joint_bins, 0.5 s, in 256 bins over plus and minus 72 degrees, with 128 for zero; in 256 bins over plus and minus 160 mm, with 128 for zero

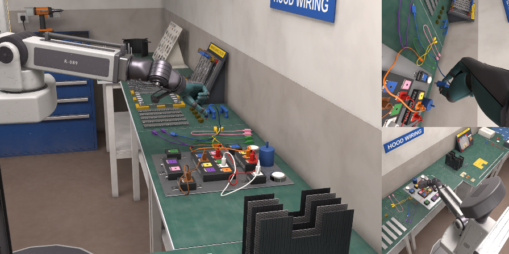R joints 18 83 8 48 -48 -122, 671 -96 181, 63 -27 -72, 40 92 0, 0, tips 16 39 121, 16 61 122, 7 33 70, -8 29 64, -17 31 57. Torso joints 698. Base. Camera 371 -1678 678, 15 93 -33, 99 -15 0

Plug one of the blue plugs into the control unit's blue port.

135 109 129 155 138 87 0 128 128 128 127 129 129 128 128 128 128 128 128 128 128 128 128 128 128 128
